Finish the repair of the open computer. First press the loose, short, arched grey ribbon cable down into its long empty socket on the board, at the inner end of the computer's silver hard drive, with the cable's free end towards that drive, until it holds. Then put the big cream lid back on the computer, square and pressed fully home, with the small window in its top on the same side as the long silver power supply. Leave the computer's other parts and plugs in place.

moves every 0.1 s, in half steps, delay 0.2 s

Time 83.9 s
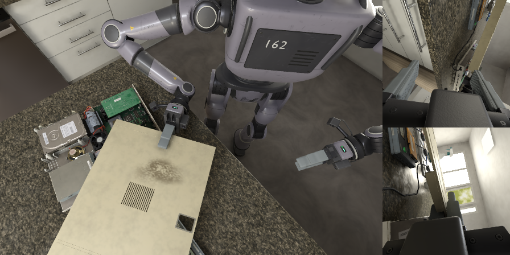C564 R480636297470494405500400507008e439615387 L585647288415547477455412488094e692597331

R451500549493534503500
R453500553493532503500
R454500556493532505500
R457500557495532504500
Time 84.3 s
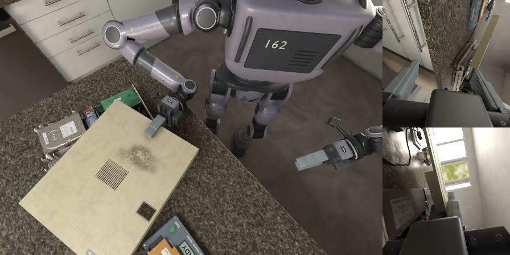C564 R467637308442494419501400506008e440617388 L585647288415547477455412488094e692597331

R461500556495532504500
R470502547496526506500e505514511
R479502537496518506500e511528530
R483500531496514506500e514534542
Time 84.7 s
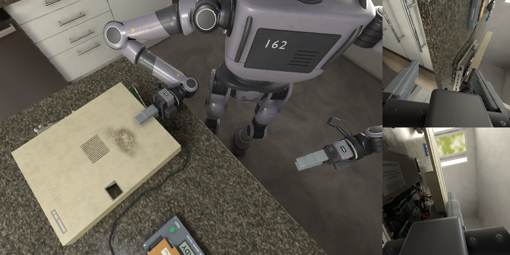C564 R458638320424495436502400506008e440618390 L585647288415547477455412488094e692597331

R485498526496512506500e515530535
R493494514
hold
R500494500497500508500
